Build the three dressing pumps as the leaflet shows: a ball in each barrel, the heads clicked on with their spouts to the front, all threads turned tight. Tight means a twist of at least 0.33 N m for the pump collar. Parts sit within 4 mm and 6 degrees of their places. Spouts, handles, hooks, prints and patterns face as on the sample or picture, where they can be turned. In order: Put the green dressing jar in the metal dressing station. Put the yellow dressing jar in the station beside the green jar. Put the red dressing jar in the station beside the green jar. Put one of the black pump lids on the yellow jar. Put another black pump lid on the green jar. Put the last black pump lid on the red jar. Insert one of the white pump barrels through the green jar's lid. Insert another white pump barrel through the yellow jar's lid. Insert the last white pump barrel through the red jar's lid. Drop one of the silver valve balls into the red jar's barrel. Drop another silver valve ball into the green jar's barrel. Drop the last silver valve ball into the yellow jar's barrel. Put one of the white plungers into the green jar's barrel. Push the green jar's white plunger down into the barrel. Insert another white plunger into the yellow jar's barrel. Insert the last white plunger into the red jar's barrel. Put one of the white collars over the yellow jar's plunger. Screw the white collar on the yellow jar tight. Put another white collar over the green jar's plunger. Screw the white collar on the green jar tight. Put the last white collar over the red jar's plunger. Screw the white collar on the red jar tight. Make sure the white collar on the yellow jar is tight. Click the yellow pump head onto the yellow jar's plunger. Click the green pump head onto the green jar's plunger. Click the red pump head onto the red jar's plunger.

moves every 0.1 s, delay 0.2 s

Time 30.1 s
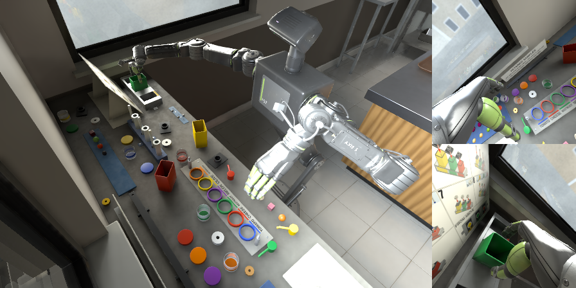C547 R385711581500600504441497581076t515501624i523592626m507592625r490540563l478539558e477662568 L535653359499600500585501552096t515512623i521394624m504394625r487393622l472396602e621643356

R531483471499477499500r500500502l501500501
R537493464499472499500t500498500i500502500m500502500
R539499461499470498500
R539500460498469498500t500498500i500502500m500502500
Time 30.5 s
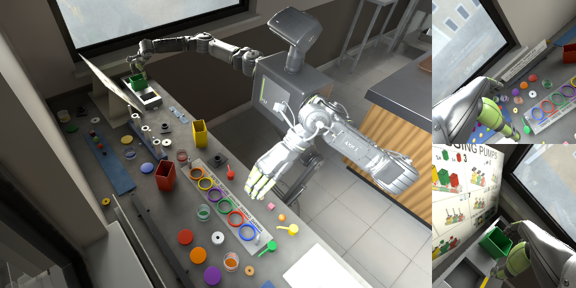C547 R394702571499600503422497562077t515500624i524593626m507593625r490540565l479539559e485659578 L535653359499600500585501552096t515512623i521394624m504394625r487393622l472396602e621643356

R538501460498469498500
R539500461499469498500t500498500i500502500m500502500
R539500461499469498500
R538500461498470498500t500498500i500502500m500502500e517498511
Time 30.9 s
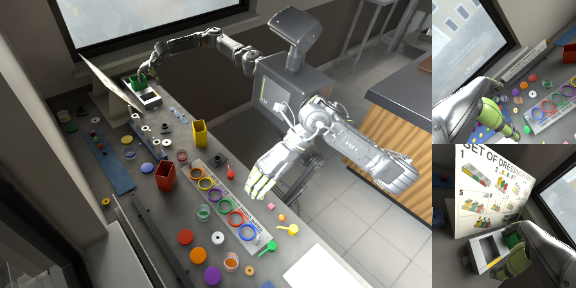C547 R410702553499600503402499521082t515498624i524595626m507595625r490540566l479539560e497657589 L535653359499600500585501552096t515512623i521394624m504394625r487393622l472396602e621643356

R538500461498470498500e514500509
R539499461499469499500t500499500i500502500m500502500e510501507
R538499461499469499500i500501500
R538500461498469498500t500498500i500501500m500502500
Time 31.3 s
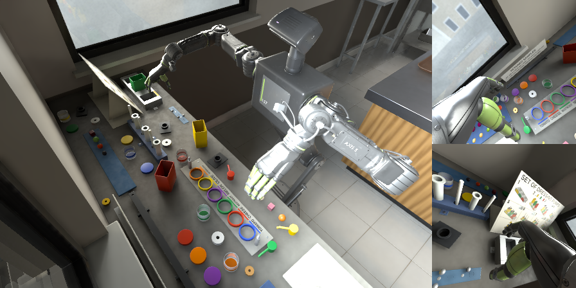C547 R426702536500600502403501475086t515496624i524598626m507597625r490540566l479539560e505656594 L535653359499600500585501552096t515512623i521394624m504394625r487393622l472396602e621643356

R538500461498470498500
R538500461499470499500i500502500m500502500
R538500461499469499500
R537499462499470499500t500498500i500502500m499502500
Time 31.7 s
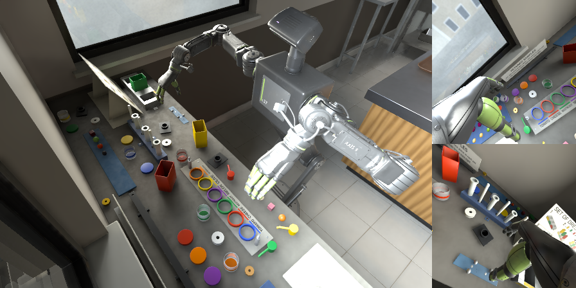C547 R443702519501600501424501435090t515494624i524599626m507599625r490540566l479539560e507656595 L535653359499600500585501552096t515512623i521394624m504394625r487393622l472396602e621643356

R537499462499470499500
R538500462499470499500i500501500m500502500
R537500462499470499500
R537500463499470499500t501499500i500501500m500502500
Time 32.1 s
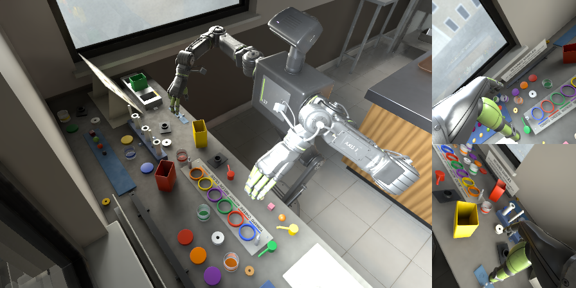C547 R459703502501600501461501408094t514492624i524602625m506601625r490540566l479539560e501656592 L535653359499600500585501552096t515512623i521394624m504394625r487393622l472396602e621643356

R537500463499471499500e471503475 Le501500500
R535500465499473499500t500499500i500501500e470501472
R526503474499479500500t500499500m500501500
R517507484499486500500
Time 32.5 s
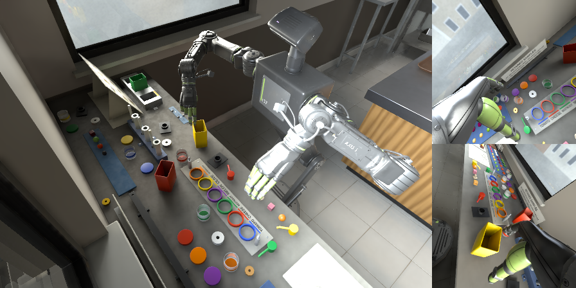C547 R475703485501600501505501400096t515491624i524603625m506603625r490540566l479539560e489659583 L535653358499600500585501552096t515512623i521394624m504394625r487393622l472396602e621643356

R509505493
hold
R501499501500500500500
hold
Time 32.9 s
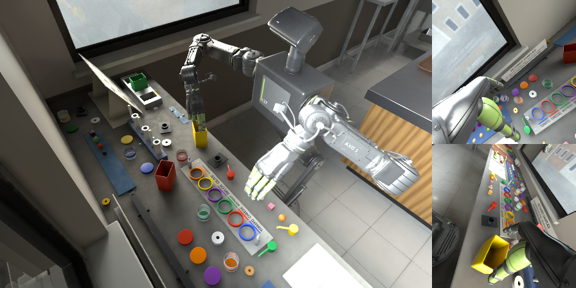C547 R481705478501600500523500403096t515490624i524602625m506604625r490540566l479539560e482660576 L535653358499600500585501552096t515512623i521394624m504394625r487393622l472396602e621643356

hold
hold
hold
R500500501
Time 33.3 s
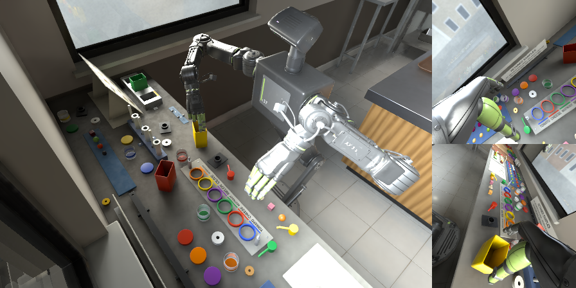C547 R481705479501600501523500403096t515490624i524602625m506604625r490540566l479539560e482660575 L535653358499600500585501552096t515512623i521394624m504394625r487393622l472396602e621643356

hold
hold
hold
R499507502499500501500
R498515503
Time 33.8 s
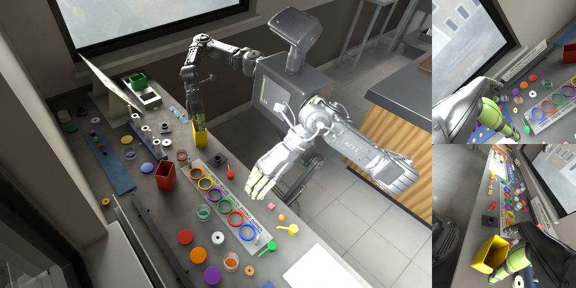C547 R480705479501600500523500403096t515490624i524602625m506604625r490540566l479539560e482660575 L535653358499600500585501552096t515512623i521394624m504394625r487393622l472396602e621643356

R499519502499500501500
R500518501t500506501i500497500m500495500
R501512501i500497500
R501506501i500501500m500495500
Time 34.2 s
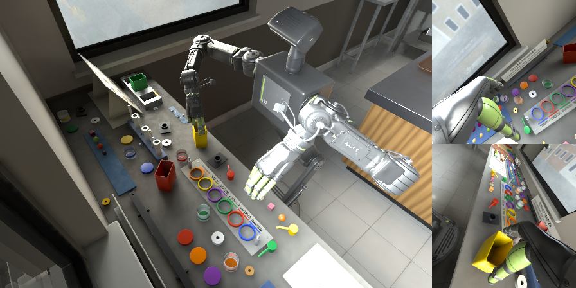C547 R480712479500600499523499403096t515490624i524602626m506604625r490540566l479539560e483661576 L535653358499600500585501552096t515512623i521394624m504394625r487393622l472396602e621643356

Rt500501500i500505499m500495500
Rt500498500m500495500
Rm500495500
Rt500502501i500499500m500499500
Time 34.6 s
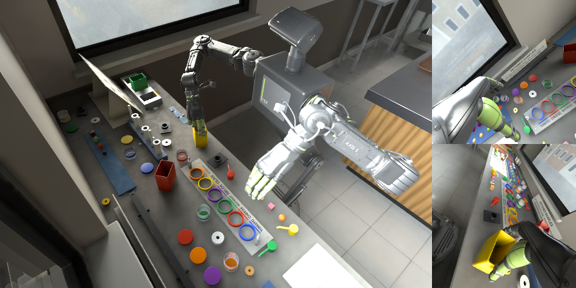C547 R480715479500600499523499403091t515493624i524602625m506597625r490540566l479539560e483662576 L535653358499600500585501552096t515512623i521394624m504394625r487393622l472396602e621643356

Rt500511502i500494502m500496500r500500498l500500498
Rt500519503i499491503m500493500r500500497
Rt500520502i499490502m500490499l501500497
Rm500488500r500500497
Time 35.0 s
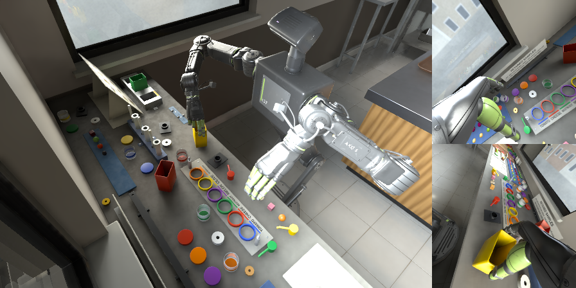C547 R480715479500600499523499403085t515497625i524600626m506594625r490540565l479539559e483662576 L535653358499600500585501552096t515512623i521394624m504394625r487393622l472396602e621643356

Ri500492501m500488499r500500497l501501497
Rt500515501i500494501m500487499
R501497501r500500497l500500498
R501489501i500496501l500500498
R500477501r500501497l500500498
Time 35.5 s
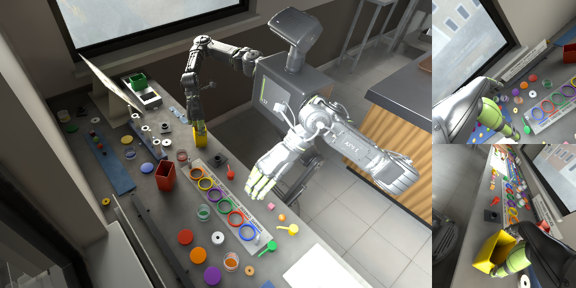C547 R480715479500600499523499403081t515499626i523596627m506594625r490540561l479540555e483662576 L535653358499600500585501552096t515512623i521394624m504394625r487393622l472396602e621643356

R495465505500502500500
R489459512500505500500t499516501i500495501r500501498l500501498
R478468523500509500500
R469481533500513500500
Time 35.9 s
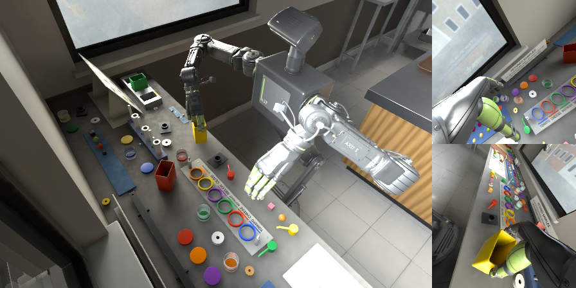C547 R479706480499600499522499402081t516499626i523597627m506594625r490541558l479540553e484660577 L535653358499600500585501552096t515512623i521394624m504394625r487393622l472396602e621643356

R464489538500516500500r500501499l500501499
R463491539500516500500
R463492539501516500500
R463491538501516500500
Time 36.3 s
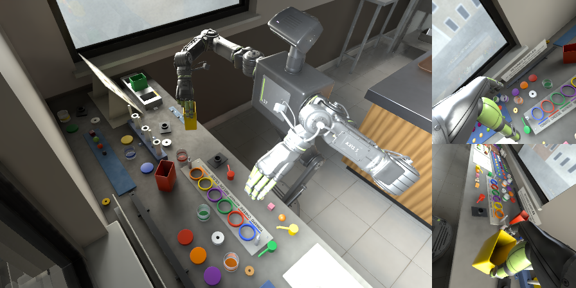C547 R466696493499600499503499400081t515500626i524597627m506594625r490541556l478541551e492657586 L535653358499600500585501552096t515512623i521394624m504394625r487393622l472396602e621643356

R464491537500516500500
R464491538500516501500
R464490538501516501500
R463490538501516500500
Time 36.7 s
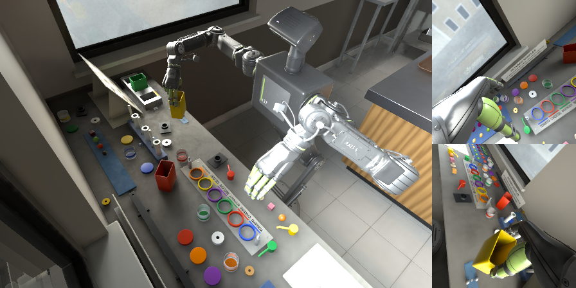C547 R450693510500600499479499402081t515500626i524597627m506594625r490542556l478542551e500656591 L535653358499600500585501552096t515512623i521394624m504394625r487393622l472396602e621643356

R463491537501516500500
R464491537501516501500
R464491537500516501500
R464490538500516501500
